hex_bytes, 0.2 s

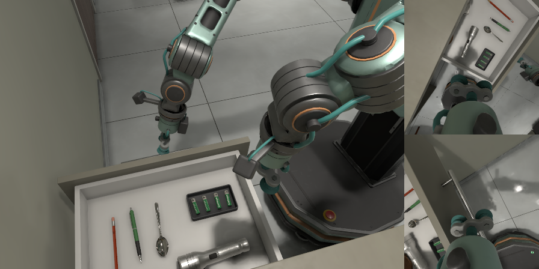R -105 664 478, -25 95 -20, -3 20 98, 40. L 98 446 260, -12 99 3, -50 -8 86, 40. Camera 728, 0 79 61, 100 0 0

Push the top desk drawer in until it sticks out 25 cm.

7D377D811800800800000800800800800800800000
